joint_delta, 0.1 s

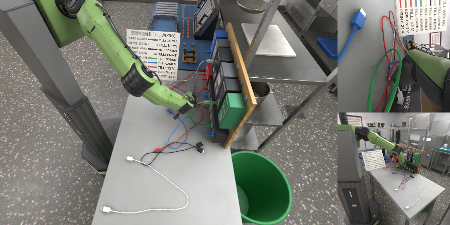R joints -41 63 71 29 0, 311 -570 863, 54 -41 -74, 60 80 0, 0, tips 8 55 119, 20 35 119, 6 48 67, -11 44 55. Torso joints 819. Base. Camera -312 -809 1628, 50 34 -79, 58 -81 2

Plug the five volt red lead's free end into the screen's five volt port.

R506491492504497500t511524485i505479484m501499498r500500500 B500500500
